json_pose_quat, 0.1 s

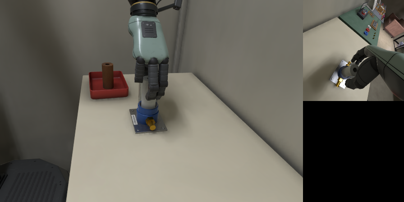R 591 -191 120, -2 21 -98, 8 -97 -21, 67, tips 19 13 149, 31 99 150, 8 100 150, -13 49 79. Camera 501 -678 346, 17 85 -49, 99 -16 7
{"arm": {"position": [0.591, -0.191, 0.120], "rotation": [0.105, -0.994, -0.039, 0.008], "gripper": 0.067, "thumb": [0.019, 0.013, 0.149], "index": [0.031, 0.099, 0.150], "middle": [0.008, 0.100, 0.150], "ring": [-0.013, 0.049, 0.079]}}

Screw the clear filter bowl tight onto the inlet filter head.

{"arm": {"rotation": [0.102, -0.975, -0.195, 0.020], "index": [0.030, 0.099, 0.150]}}
